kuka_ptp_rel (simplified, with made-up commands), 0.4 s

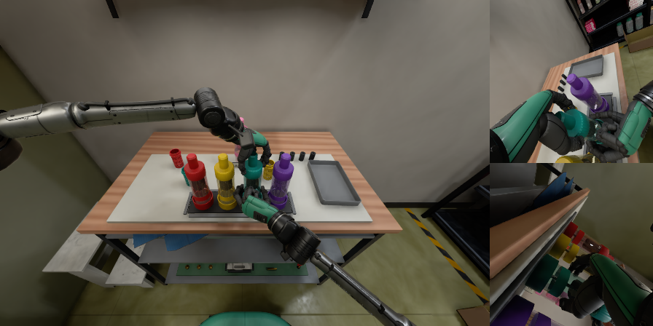R joints 0 33 -38 122 -17 -14 -46, 460 -26 98, 99 1 -11, -1 100 0, 49, tips 15 16 124, 24 80 125, 6 80 125, -10 43 56, -22 41 51. L joints 103 36 -98 107 85 -50 19, 466 -25 197, 0 1 -100, -57 82 1, 52, tips 16 -13 125, 24 -79 125, 7 -81 126, -10 -41 60, -21 -40 54. Torso joints 300. Base. Head 0 38. Camera 117 0 522, 75 0 -67, 0 -100 0

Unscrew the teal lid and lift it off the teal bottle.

R: PTP_REL {A1 -0.02, A2 0.08, A3 0.05, A4 0.06, A5 0.02, A6 0.03, A7 0.06}
R: GRIP(34.6)
L: PTP_REL {A1 -2.17, A2 -9.31, A3 3.19, A4 2.92, A5 -22.18, A6 -28.47, A7 55.68}
L: GRIP(37.4)
L: SET_thumb({thumb_x 0.1, thumb_y 0.5, thumb_z -0.6})
L: SET_index({index_x 0.3, index_y -1.1, index_z 0.0})
L: SET_middle({middle_x 0.1, middle_y -1.0, middle_z 0.0})
L: SET_ring({ring_x -0.4, ring_y -1.3, ring_z -2.5})
L: SET_little({little_x -0.3, little_y -1.0, little_z -1.0})
